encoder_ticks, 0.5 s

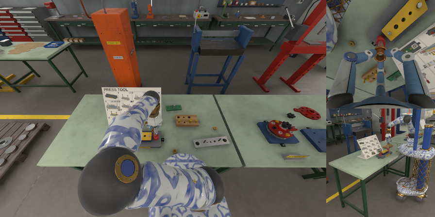R joints -102 44 -88 123 50 65 -26, 351 202 1021, 0 0 -100, 97 25 0, 21, tips 0 -19 145, 15 9 145, -16 9 145. Torso joints 584. Base. Head 0 50. Camera 17 151 1604, 65 0 -76, 0 -100 0
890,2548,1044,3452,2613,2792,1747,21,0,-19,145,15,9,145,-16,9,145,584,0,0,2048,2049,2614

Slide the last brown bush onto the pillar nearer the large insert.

927,2557,1084,3449,2629,2783,1739,6,0,1,134,-8,-5,129,9,-6,127,584,0,0,2048,2047,2614
